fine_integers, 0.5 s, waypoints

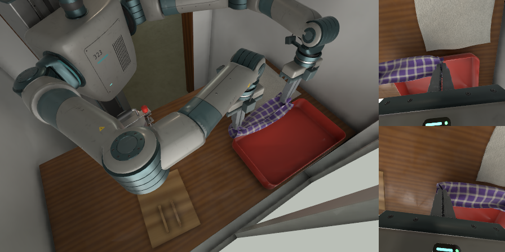R 622 -17 931, 8 -1 -100, 57 82 4, 2. L 755 168 931, 3 -9 -100, 58 81 -6, 4. Base. Camera 636 -409 1527, -24 46 -86, 91 41 -3
62187,-1733,93056,9219,29156,182,233,75537,16761,93077,9397,29340,-1223,389,0,0,0

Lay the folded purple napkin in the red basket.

70679,-699,87507,8827,28364,-275,558,83925,17942,87490,8979,28463,-1330,596,6,-6,-2
